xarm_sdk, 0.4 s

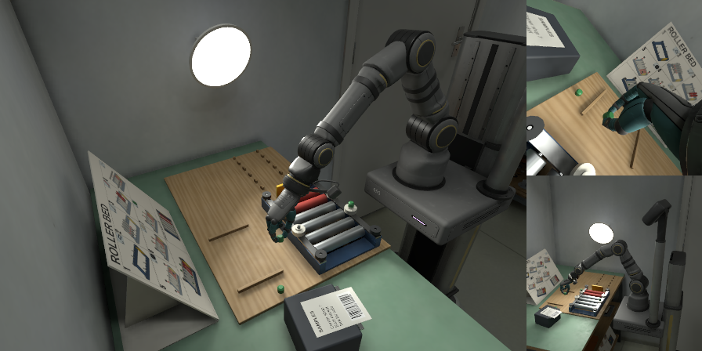R 564 28 101, 1 0 -100, 100 10 1, 3, tips 13 29 104, 13 52 105, 6 37 54. Base. Camera 849 507 647, -38 -74 -55, -88 48 -4
arm.set_servo_cartesian([564.1, 27.7, 101.5, 179.5, -0.1, 95.6])
arm.set_gripper_position(34)
arm.move_thumb(12.6, 28.7, 103.9)
arm.move_index(13.4, 52.0, 104.7)
arm.move_middle(5.6, 37.0, 53.8)
base.move(0.0, 0.0, 0.0)

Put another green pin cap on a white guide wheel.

arm.set_servo_cartesian([493.9, -0.9, 98.8, 180.0, -0.1, 99.6])
arm.set_gripper_position(0)
arm.move_thumb(13.5, 40.4, 99.7)
arm.move_index(15.0, 40.1, 100.6)
arm.move_middle(5.6, 37.4, 52.9)
base.move(0.0, 0.1, 0.0)
